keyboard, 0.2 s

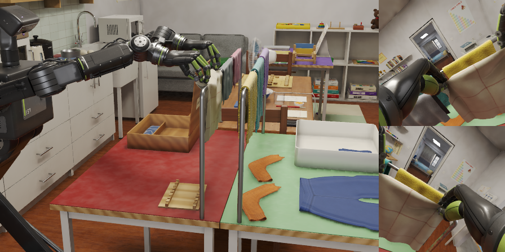R 43 308 1452, 57 82 -3, 80 -57 -18, 0, tips 15 41 123, 21 54 125, 4 54 124, -13 57 121, -28 52 109. L 85 302 1636, 54 81 -22, -80 58 18, 0, tips 14 -37 124, 21 -51 126, 4 -51 126, -12 -48 121, -27 -48 109. Base. Camera 1527, 0 30 95, 100 1 0

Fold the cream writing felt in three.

R> a3 f1 w1 L> a2 w1
